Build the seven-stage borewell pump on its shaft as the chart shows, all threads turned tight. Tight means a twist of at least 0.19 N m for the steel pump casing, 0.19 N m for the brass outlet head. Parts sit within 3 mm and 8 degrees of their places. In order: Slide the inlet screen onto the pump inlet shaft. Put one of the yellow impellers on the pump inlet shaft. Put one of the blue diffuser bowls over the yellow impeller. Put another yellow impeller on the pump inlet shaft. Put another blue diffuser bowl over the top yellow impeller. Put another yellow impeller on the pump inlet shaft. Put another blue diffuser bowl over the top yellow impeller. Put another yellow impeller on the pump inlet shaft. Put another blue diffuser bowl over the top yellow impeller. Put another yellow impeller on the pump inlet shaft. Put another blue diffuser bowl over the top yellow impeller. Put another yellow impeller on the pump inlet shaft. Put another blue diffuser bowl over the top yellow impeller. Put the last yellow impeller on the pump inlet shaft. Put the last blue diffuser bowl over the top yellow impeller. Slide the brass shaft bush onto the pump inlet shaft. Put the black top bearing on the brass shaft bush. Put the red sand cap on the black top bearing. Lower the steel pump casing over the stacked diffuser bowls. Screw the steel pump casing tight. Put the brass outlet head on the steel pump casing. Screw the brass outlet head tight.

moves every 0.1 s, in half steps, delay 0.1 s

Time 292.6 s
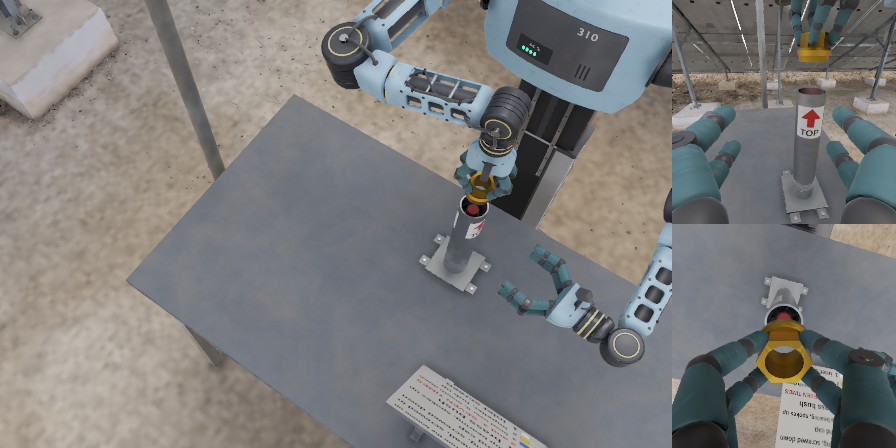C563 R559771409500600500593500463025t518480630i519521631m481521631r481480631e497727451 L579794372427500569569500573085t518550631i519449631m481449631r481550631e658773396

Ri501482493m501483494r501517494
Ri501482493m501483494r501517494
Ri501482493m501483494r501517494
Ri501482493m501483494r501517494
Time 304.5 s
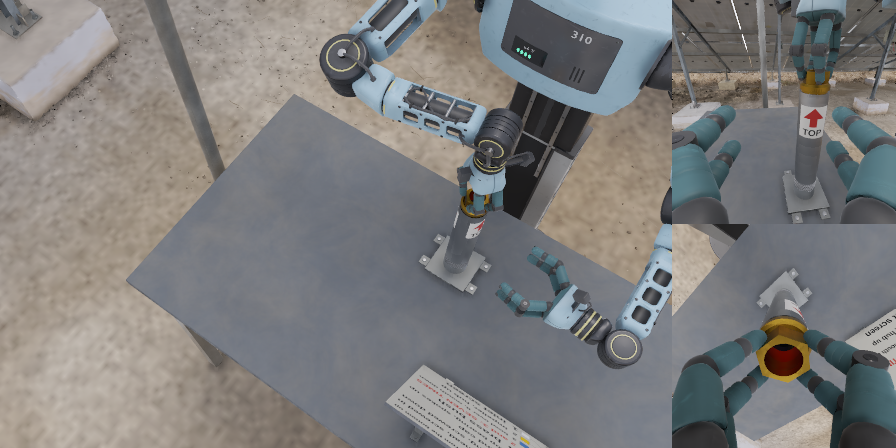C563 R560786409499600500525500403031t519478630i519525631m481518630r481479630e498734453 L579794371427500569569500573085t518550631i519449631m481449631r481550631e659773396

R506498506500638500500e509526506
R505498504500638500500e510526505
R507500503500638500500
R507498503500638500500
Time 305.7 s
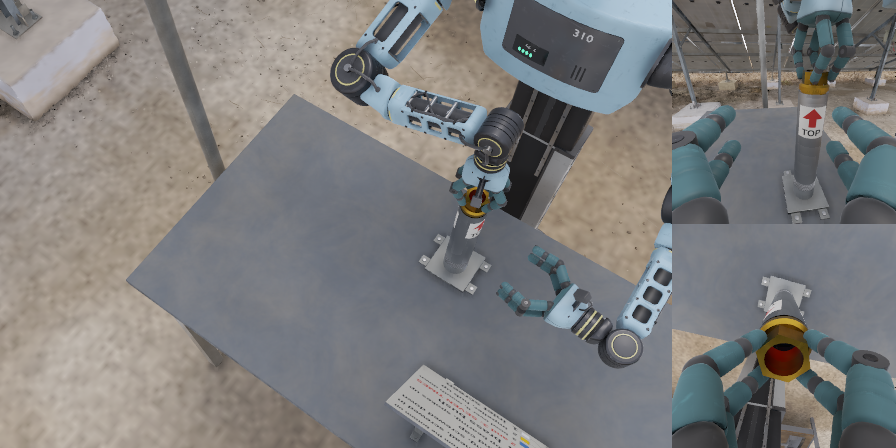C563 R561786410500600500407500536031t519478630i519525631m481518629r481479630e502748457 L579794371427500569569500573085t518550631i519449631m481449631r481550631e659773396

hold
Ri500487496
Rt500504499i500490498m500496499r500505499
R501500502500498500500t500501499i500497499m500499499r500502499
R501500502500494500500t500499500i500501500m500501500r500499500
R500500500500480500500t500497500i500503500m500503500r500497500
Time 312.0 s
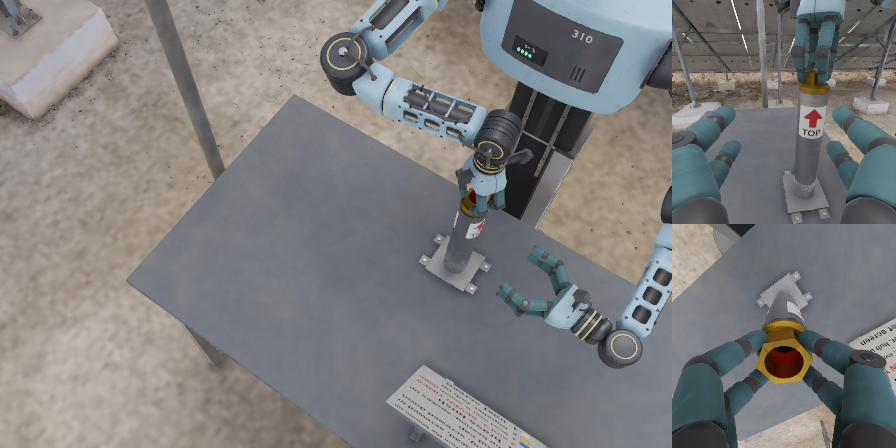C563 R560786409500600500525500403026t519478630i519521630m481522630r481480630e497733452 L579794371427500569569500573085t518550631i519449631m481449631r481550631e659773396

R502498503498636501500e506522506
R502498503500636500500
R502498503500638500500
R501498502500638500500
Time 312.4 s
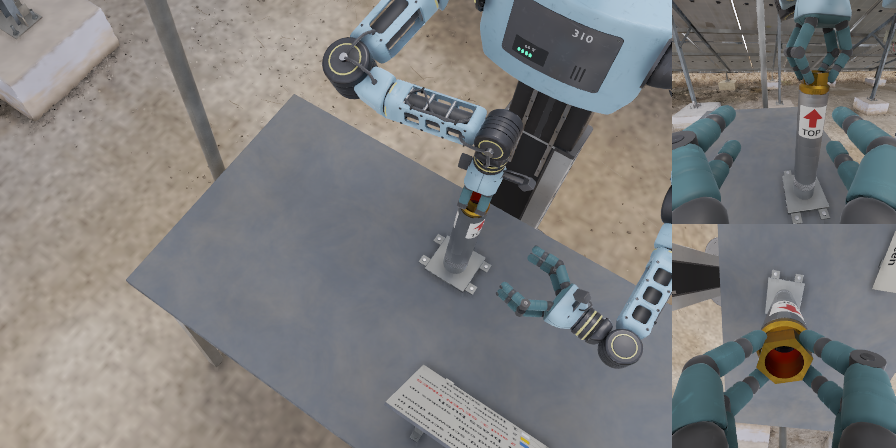C563 R560787410500600501447500415026t519478630i519521630m481522630r481480630e498737454 L579794371427500569569500573085t518550631i519449631m481449631r481550631e659773396

R501498502498638501500
R501498502498636501500e510528508
R501498502498634501500
R501498502500618500500
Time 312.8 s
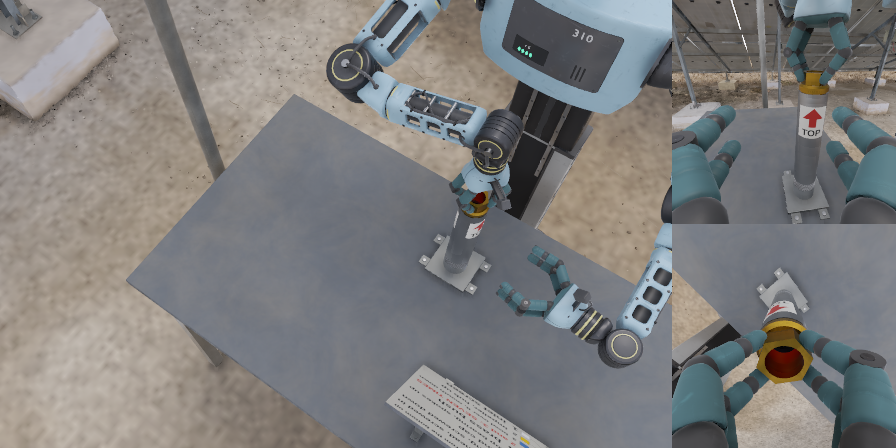C563 R560787410500600501402500481026t519478630i519521630m481522630r481480630e501743455 L579794371427500569569500573085t518550631i519449631m481449631r481550631e659773396

R501498502499596498500
R501498502500560500500
hold
hold
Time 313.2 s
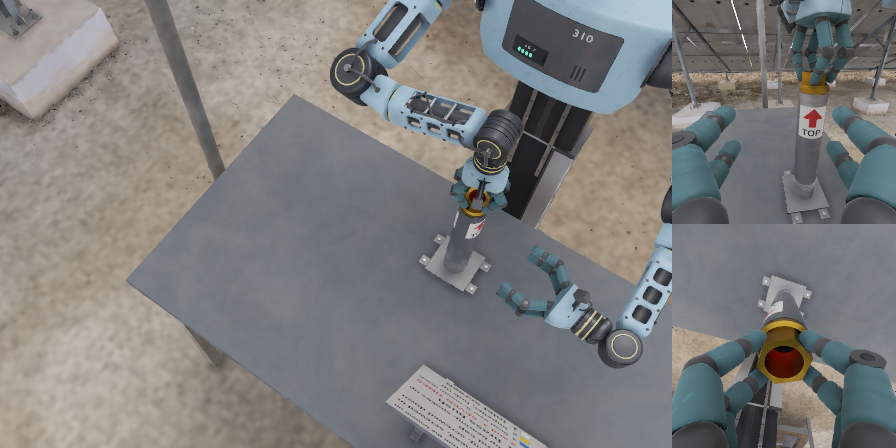C563 R561787410500600501406500533026t519478630i519521630m481522630r481480630e502748456 L579794371427500569569500573085t518550631i519449631m481449631r481550631e659773396

hold
hold
R501498502497498499500t500505499i500494499m500493498r500505499
R501498502497494499500t499500500i500499500m500501500r500501500
R501498502500480500500t500498500i500502500m500502500r500498500
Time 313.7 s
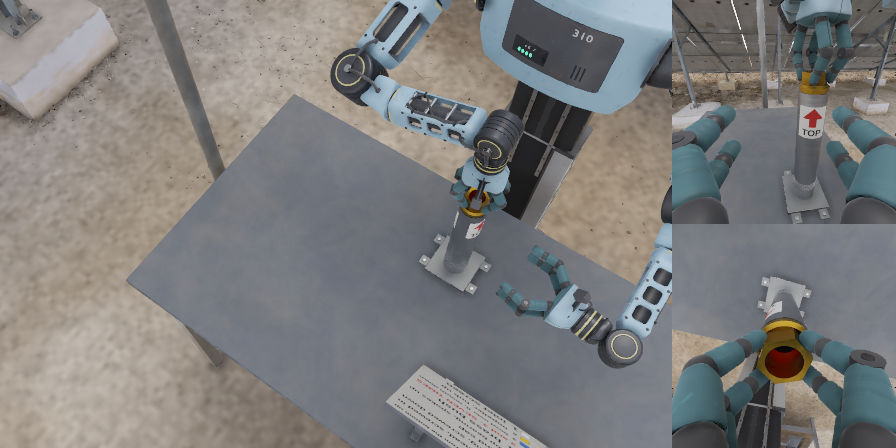C563 R561787410500600500406500534027t519478630i519521630m481523630r481480630e503748456 L579794371427500569569500573085t518550631i519449631m481449631r481550631e659773396

R501498502500462500500t500496500i500504500m500504500r500496500
R499498503500428500500t500490500i500510500m500509500r500489500e489476493
R499500503500398500500i500511500m500510500r500488500
R498498504500376500500i500508500m500507500r500491500
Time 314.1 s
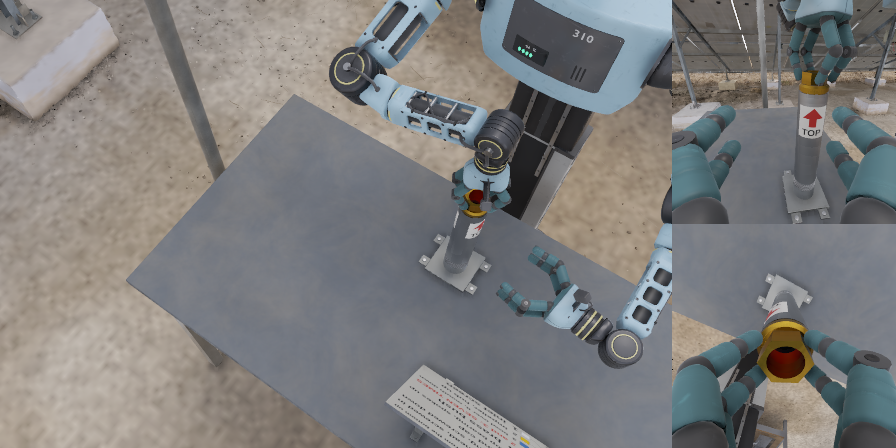C563 R561786409500600500400500506039t519472630i519527631m481528630r481474630e502746456 L579794371427500569569500573085t518550631i519449631m481449631r481550631e659773396

R500500504500368500500t500497501r500495501
R500498504500366500500m500501501
R499500503500366500500e489466490
R499498503500366500500
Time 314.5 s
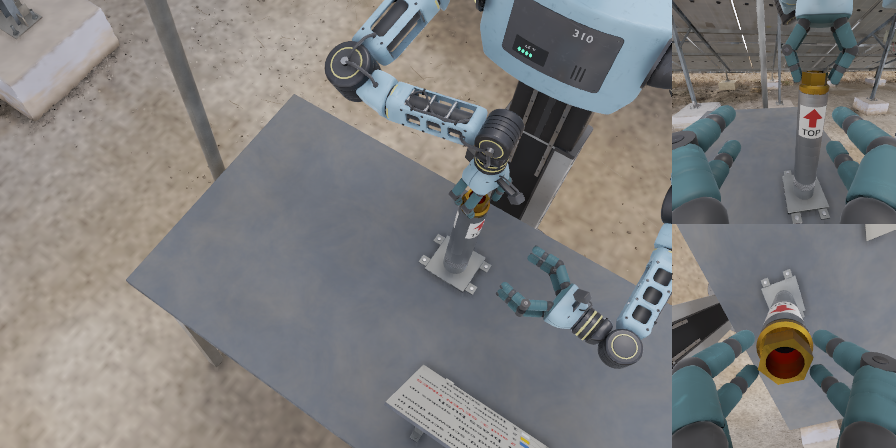C563 R561786409500600500425500434050t519467631i519533631m481533631r481467631e500741454 L579794371427500569569500573085t518550631i519449631m481449631r481550631e659773396

R499498503500366500500
R499498503500366500500
R499500503500366500500
R499500503500366500500
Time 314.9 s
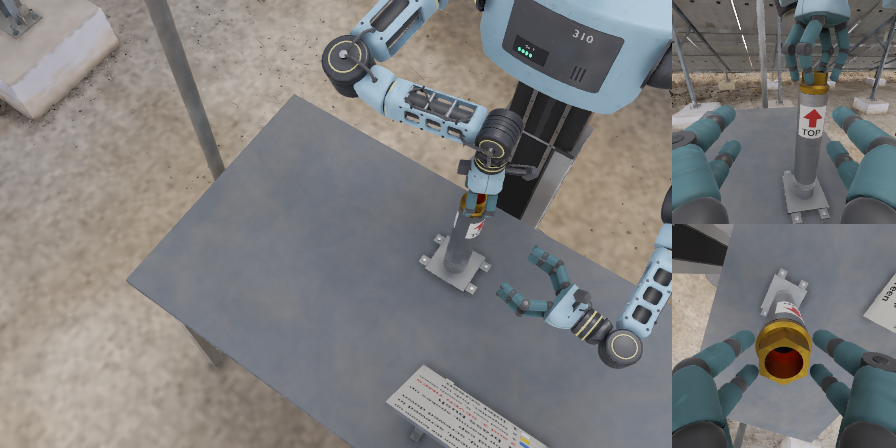C563 R561786409500600500495500400050t519467631i519533631m481533631r481467631e498736453 L579794371427500569569500573085t518550631i519449631m481449631r481550631e659773396

R500500504500366500500
R500498504500366500500e496470493
R499498503500366500500
R501498502500366500500
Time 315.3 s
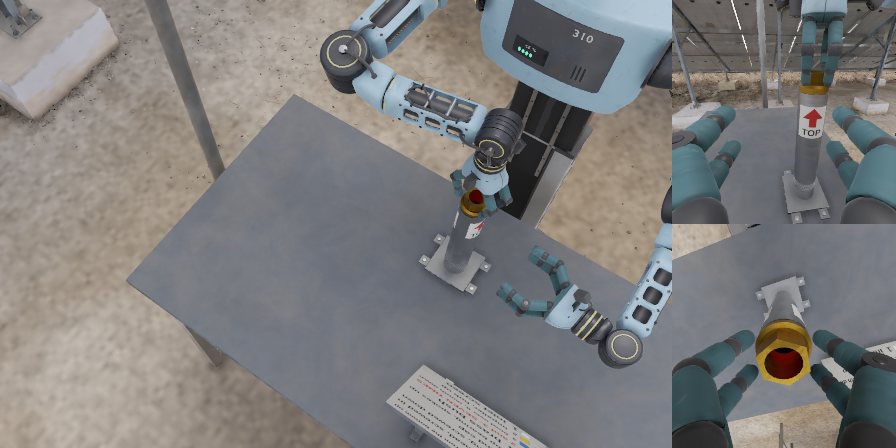C563 R561786410500600499569500427050t519467631i519533631m481533631r481467631e497732452 L579794371427500569569500573085t518550631i519449631m481449631r481550631e659773396

R501500502500366500500
R499500503501366502500
R499498503500366500500
R499498503500366500500
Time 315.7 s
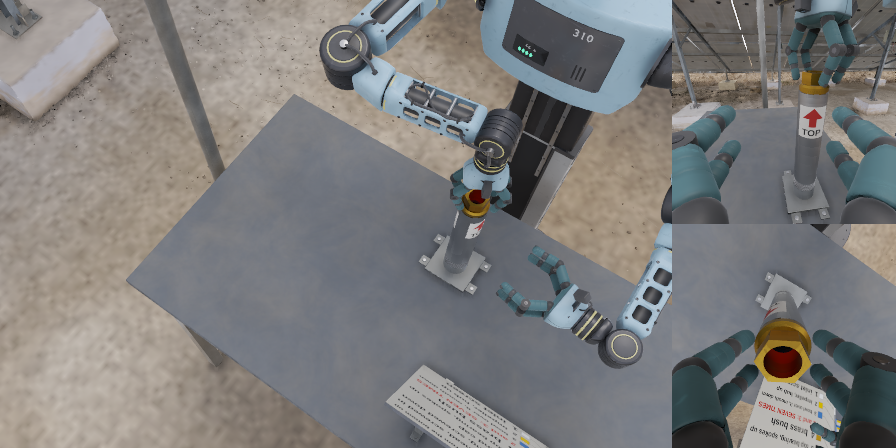C563 R561786409500600500600500499050t519467631i519533631m481533631r481467631e496727451 L579794371427500569569500573085t518550631i519449631m481449631r481550631e659773396

R500500504500366500500e500474493
R499500503498364501500
R499500503500364500500
R499498503500366500500
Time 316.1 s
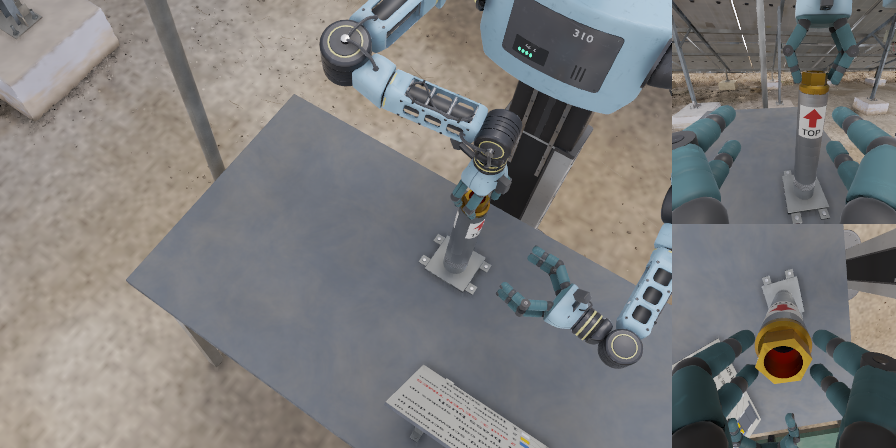C563 R561787409500600500570500572050t519467631i519533631m481533631r481467631e496723450 L579794371427500569569500573085t518550631i519449631m481449631r481550631e659773396

R499498503500366500500
R500498504500366500500
R502498503500368500500
R501500502500384500500
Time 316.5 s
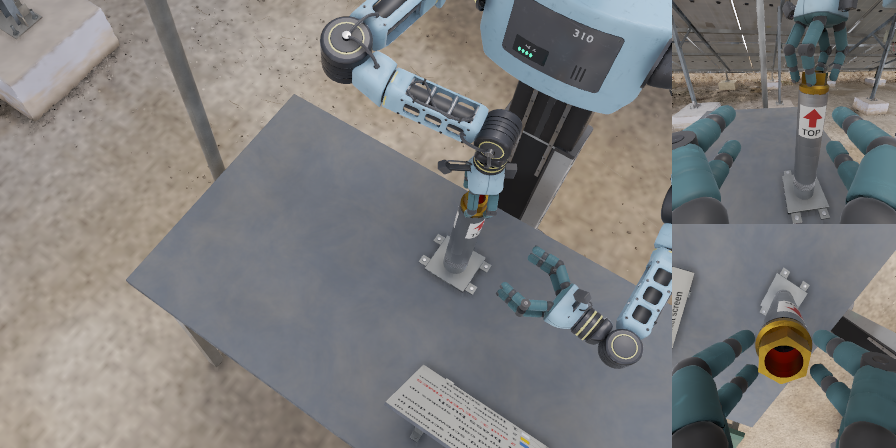C563 R561786409500600501497499600050t519467631i519533631m481533631r481467631e496721450 L579794371427500569569500573085t518550631i519449631m481449631r481550631e659773396

R499500503498406501500
R499500503500442500500
hold
R499498503499492498500
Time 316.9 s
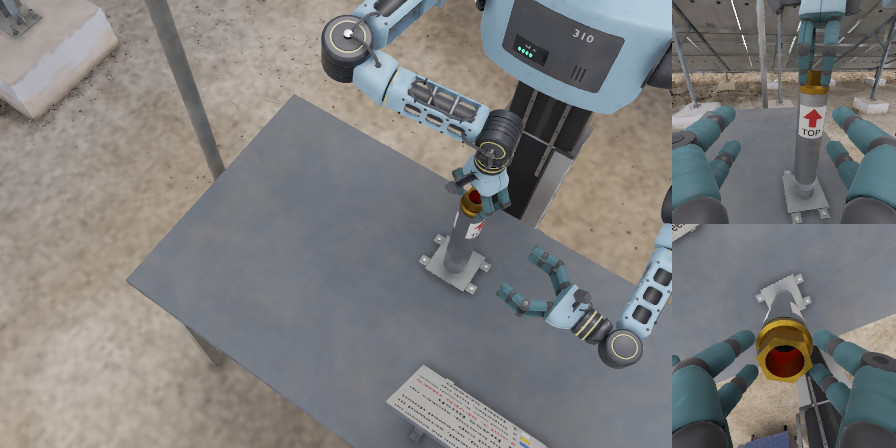C563 R561786409500600500449500586050t519467631i519533631m481533631r481467631e497719449 L579794371427500569569500573085t518550631i519449631m481449631r481550631e659773396

hold
hold
R499500503500502500500t500506500i500494501m500494500r500506500
R499500503500506500500t500512500i500488501m500488500r500512500
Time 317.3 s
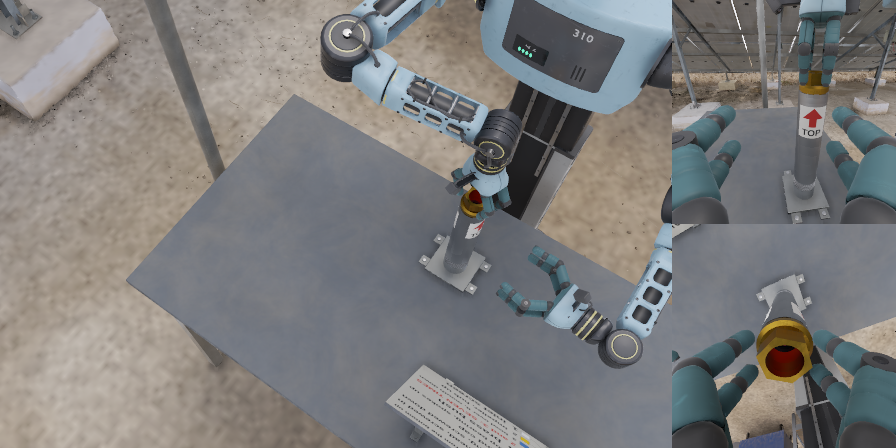C563 R561786409501600500446500584050t519467631i519533631m481533631r481467631e496719449 L579794371427500569569500573085t518550631i519449631m481449631r481550631e659773396

R499500503500520500500t500512500m500488500r500512500
R500500504500538500500t500502499i500497499m500496499r500504499e498498501
R500500504500572500500t500505499i500492498m500491498r500508498
R500500504500602500500t500507498i500487496m500488496r500512496
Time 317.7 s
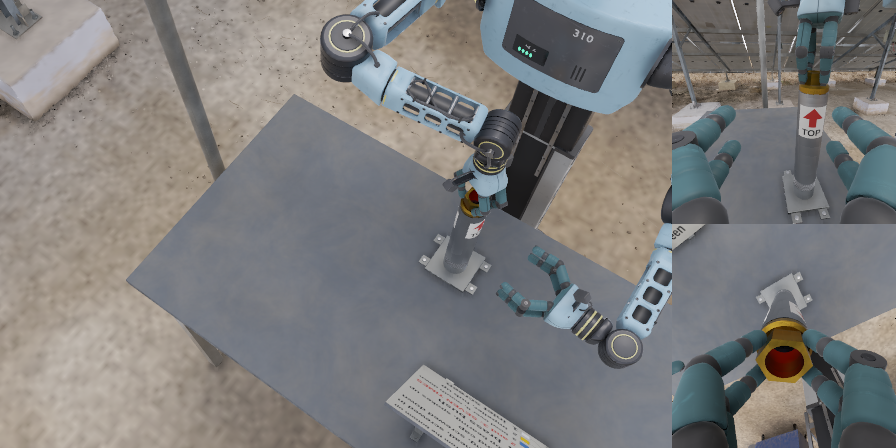C563 R561786409501600500455500589030t519477631i519524632m481523631r481477631e496720450 L579794371427500569569500573085t518550631i519449631m481449631r481550631e659773396

R501498502500624500500t500512497i500483495m500484495r500516495
R499498503500632500500m500484495r500515495
R499498503500634500500m500485495
R499498503500634500500r500513496e501512502
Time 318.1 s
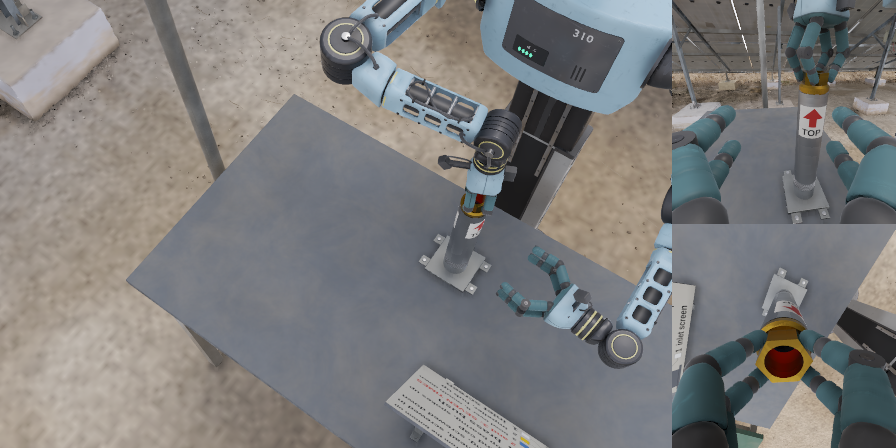C563 R561787409501600500530500595026t519478631i519521631m481521631r481480630e496722450 L579794371427500569569500573085t518550631i519449631m481449631r481550631e659773396

R499498503500634500500
R500498504500636500500
R500498504500636500500
R500498504500636500500
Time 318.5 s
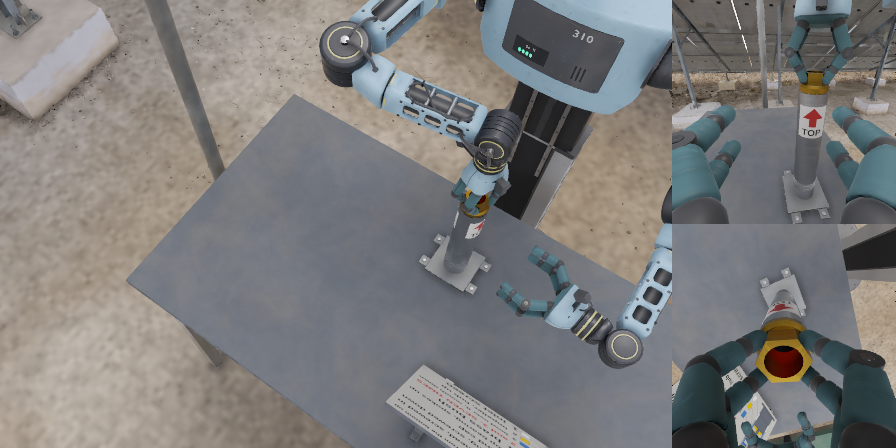C563 R561787409500600500585500553026t519478631i519521631m481521630r481480630e496724451 L579794371427500569569500573085t518550631i519449631m481449631r481550631e659773396

R500498504500634500500
R500498504500634500500e502516503
R500498504500634500500
R502498503500636500500
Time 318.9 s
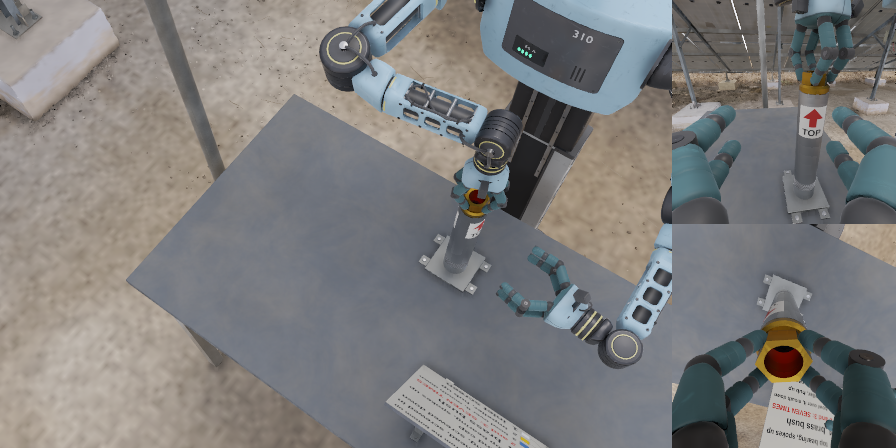C563 R560787409500600500594500466026t519478631i519521631m481521630r481480630e497728451 L579794371427500569569500573085t518550631i519449631m481449631r481550631e659773396

R502498503500636500500
R502498503499636498500
R502498503499634498500
R502498503500634500500e504524507
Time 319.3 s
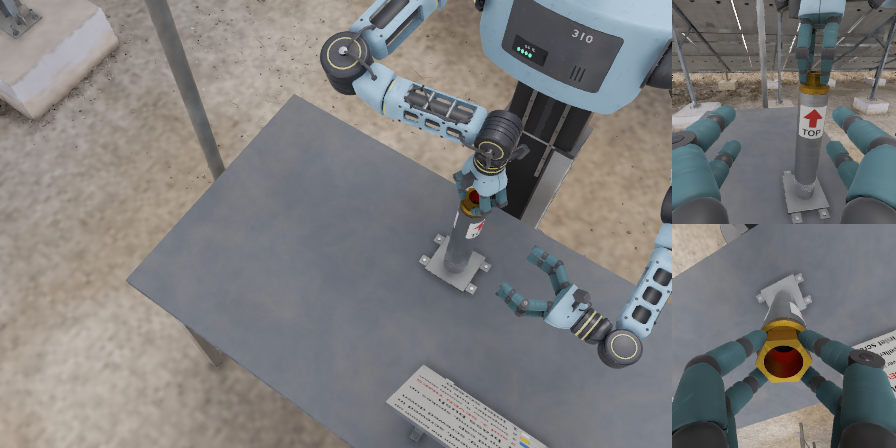C563 R560787409500600500540500408026t519478631i519521631m481520630r481480630e497732452 L579794371427500569569500573085t518550631i519449631m481449631r481550631e659773396

R502498503500634500500
R502498503500634500500
R502498503498634501500e506522506
R502498503498636501500
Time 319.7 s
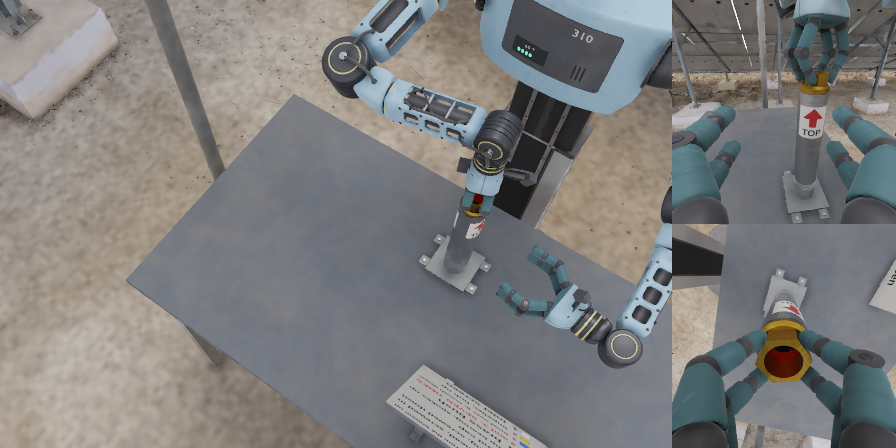C563 R560787409500600501462501407026t519478631i519521631m481521630r481480630e498737453 L579794371427500569569500573085t518550631i519449631m481449631r481550631e659773396

R504498502498636501500
R504498502499636498500
R503498501499634498500
R501498502500632500500e513528509
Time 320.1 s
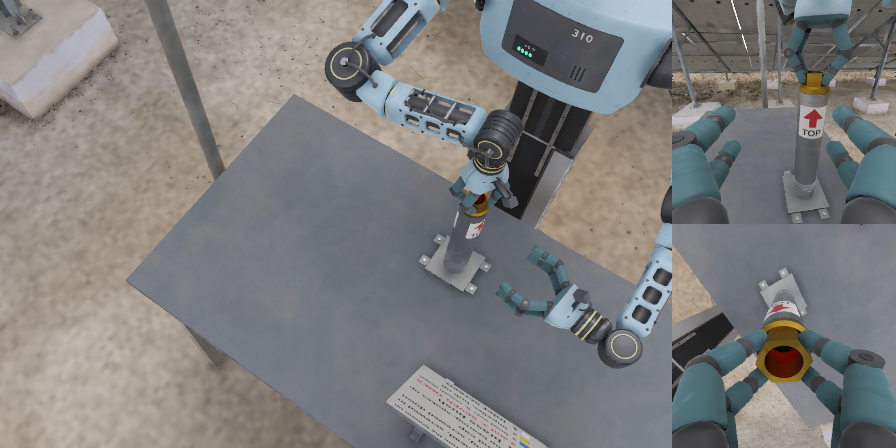C563 R560787410500600500407500464026t519479631i519521631m481521631r481480630e500742455 L579794371427500569569500573085t518550631i519449631m481449631r481550631e659773396

R503500501500616500500
R501498502498594501500
R501498502498558501500
hold
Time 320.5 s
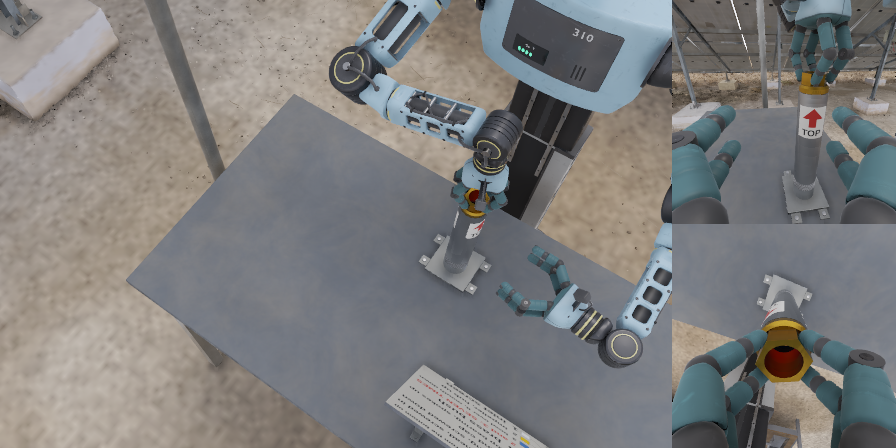C563 R560787410500600500404500529026t519479631i519521631m481521631r481480630e502746456 L579794371427500569569500573085t518550631i519449631m481449631r481550631e659773396

R501498502500508500500
R501498502500502500500
hold
Rt500508498i500489497m500489497r500510497
R501498502500498500500t500503499i500496499m500496499r500503499
R501498502500494500500t500499500i500501500m500501500r500499500
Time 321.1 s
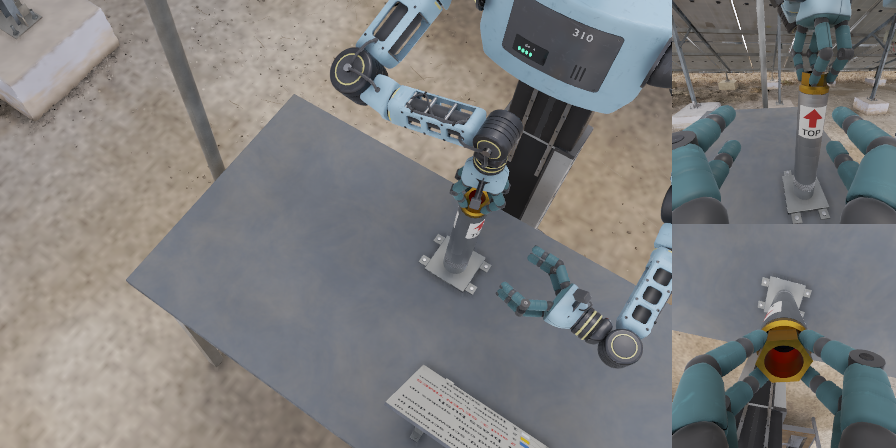C563 R560787410500600501407500536026t519479631i519521631m481521631r481480630e502747457 L579794371427500569569500573085t518550631i519449631m481449631r481550631e659773396

R501498502500482500500t500497500i500503500m500503500r500497500
R501500502500462500500t500495500i500505500m500505500r500495500
R501500502500428500500t500488500i500511500m500511500r500488500
R499500503500396500500t500491500m500511500e485470491
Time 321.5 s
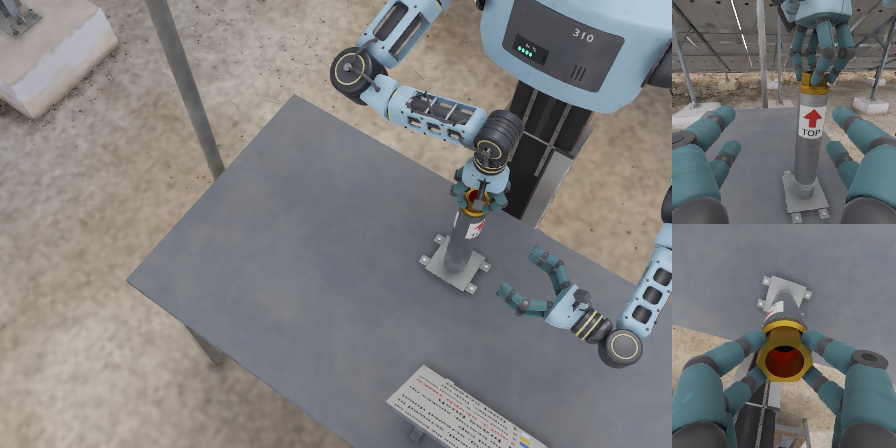C563 R561787409500600501404500526032t519476631i519524631m481524631r481477631e502747456 L579794371427500569569500573085t518550631i519449631m481449631r481550631e659773396

R499498503500374500500i500507500m500507500r500492500
R499498503500366500500
R499498503500364500500
R500500504500364500500
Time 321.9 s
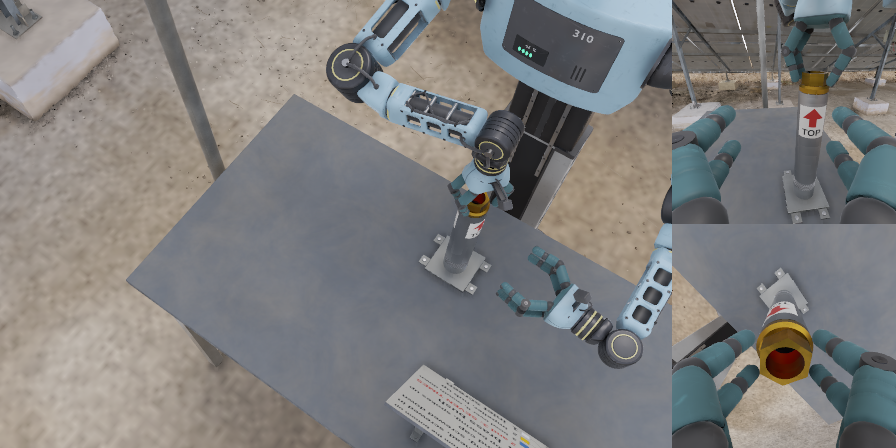C563 R561787409499600500408500460049t519467631i519533631m481533631r481467631e500742454 L579794371427500569569500573085t518550631i519449631m481449631r481550631e659773396

R499500503499362498500
R499500503500362500500e489466493
R499498503500362500500
R499498503500364500500
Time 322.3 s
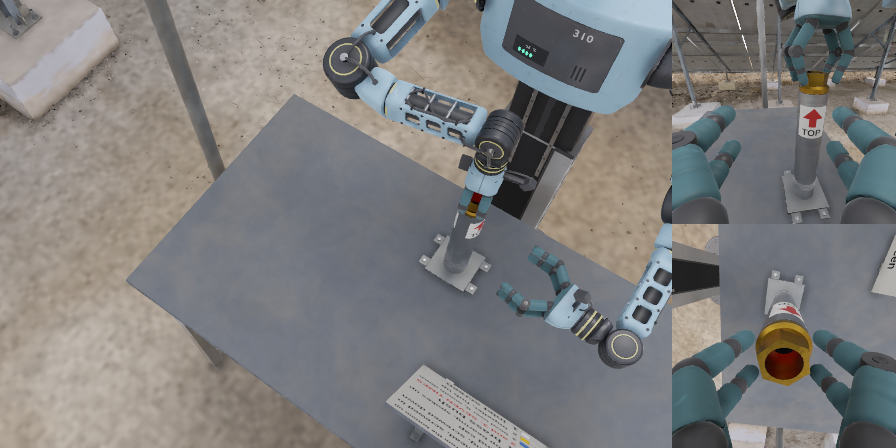C563 R561787409500600500467500405050t519467631i519533631m481533631r481467631e498737453 L579794371427500569569500573085t518550631i519449631m481449631r481550631e659773396

R500498504502364499500
R499500503500364500500
R499500503500364500500
R499500503500362500500
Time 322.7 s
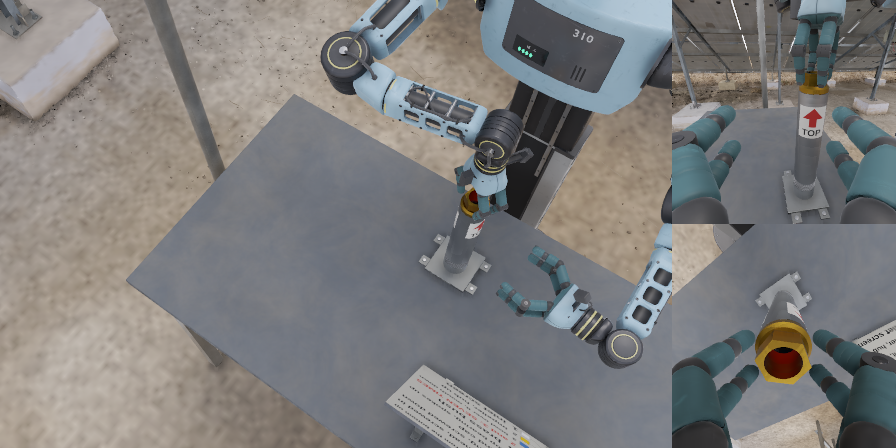C563 R561787409500600500547500412050t519467631i519533631m481533631r481467631e497732452 L579794371427500569569500573085t518550631i519449631m481449631r481550631e659773396

R499498503500362500500e497470492
R499498503500362500500
R499498503500364500500
R500498504500364500500
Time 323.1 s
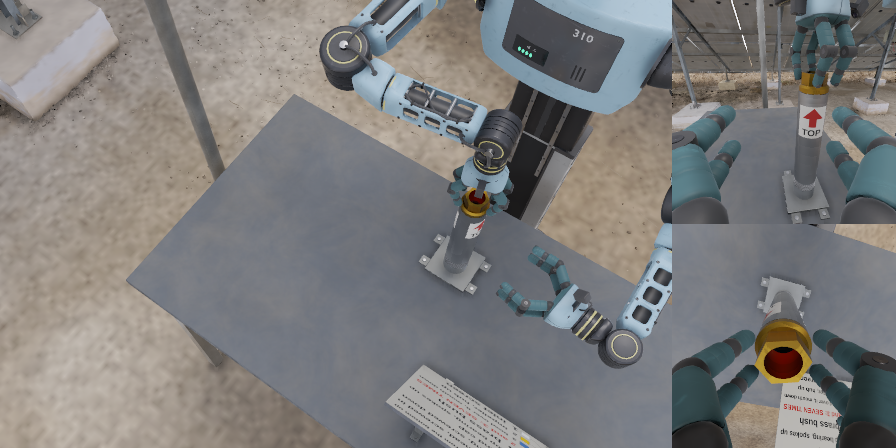C563 R561787409500600500594500465050t519467631i519533631m481533631r481467631e496727451 L579794371427500569569500573085t518550631i519449631m481449631r481550631e659773396

R502498503500364500500
R501500502500362500500
R499500503498362501500
R499500503498364501500
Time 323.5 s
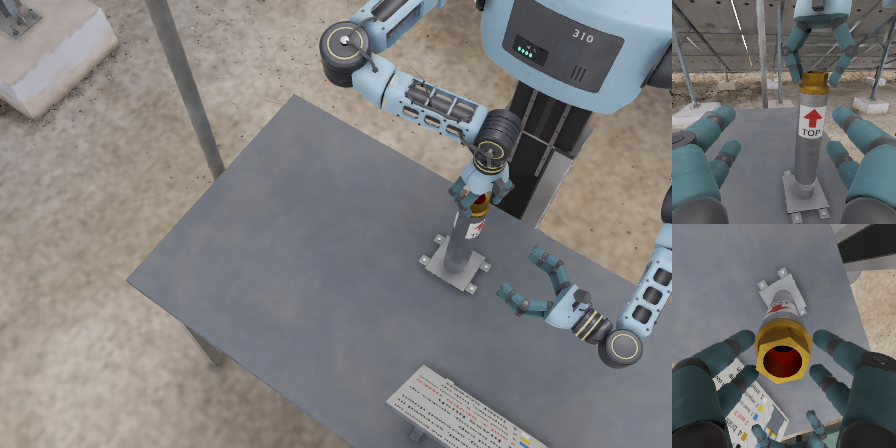C563 R561787409501600500585499553050t519467631i519533631m481533631r481467631e496724451 L579794371427500569569500573085t518550631i519449631m481449631r481550631e659773396

R500498504500364500500e500478496
R500498504500364500500
R499498503500362500500
R499500503500366500500
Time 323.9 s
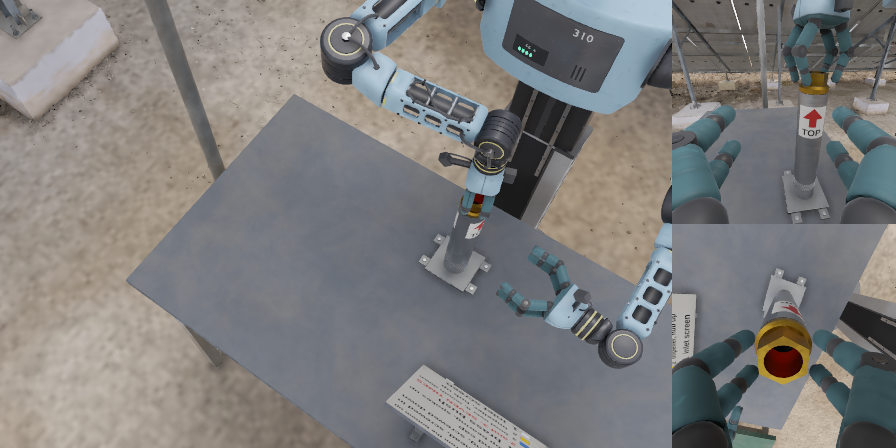C563 R561787409500600500519500598050t519467631i519533631m481533631r481467631e496721450 L579794371427500569569500573085t518550631i519449631m481449631r481550631e659773396

R499500503500382500500
R499498503498406501500
R499498503498440501500
hold
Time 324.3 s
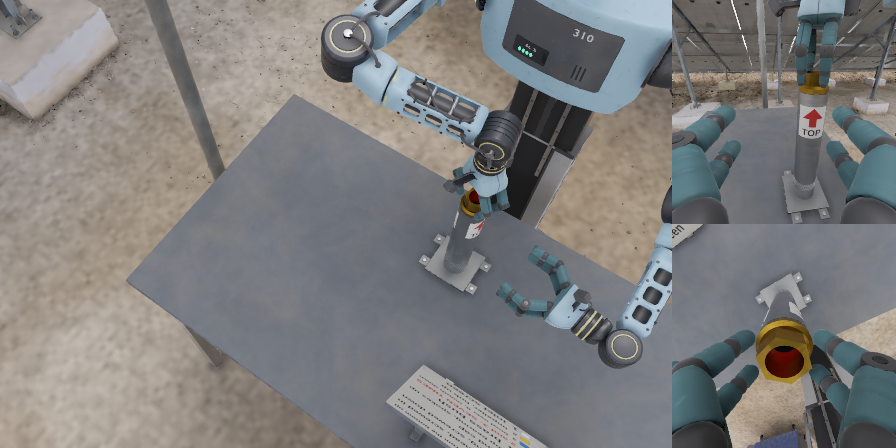C563 R561787409500600501449500586050t519467631i519533631m481533631r481467631e496719449 L579794371427500569569500573085t518550631i519449631m481449631r481550631e659773396

hold
hold
hold
R499500503500502500500t500512500i500488500m500488500r500511500
R499500503500506500500
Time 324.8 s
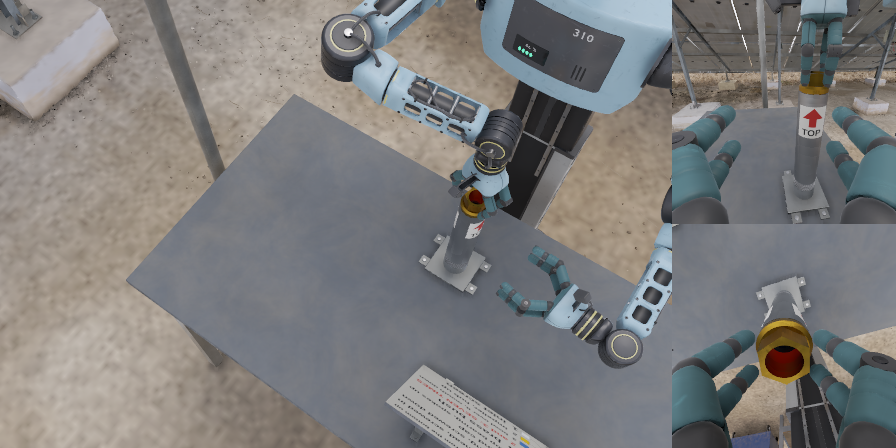C563 R561787409500600500439500579050t519467631i519533631m481533631r481467631e496719449 L579794371427500569569500573085t518550631i519449631m481449631r481550631e659773396

R500500504500518500500t500512500i500488500m500488500r500512500
R502500503499536498500t500501499i500497499m500497499r500503499
R502500503499570498500t500504498i500489496m500491497r500510497e498500501
R501500502500600500500t500507497i500484494m500487495r500515495
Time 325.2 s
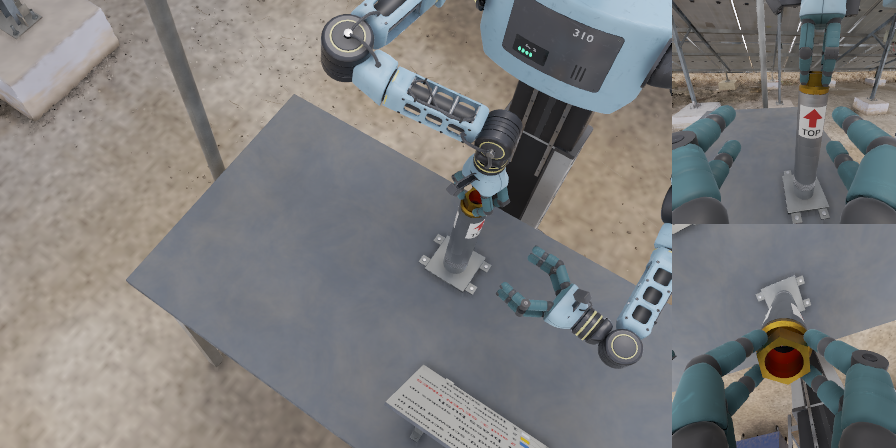C563 R561787409500600500446500584031t519478631i519525632m481523631r481475631e496719449 L579794371427500569569500573085t518550631i519449631m481449631r481550631e659773396

R499498503500620500500t500508498i500484495
R499498503500628500500t499509497i500485495m500487495r500514495
R499498503500630500500t499510497i500483494m500485495r500516495
R499498503500630500500i500481494m500484494r500517494
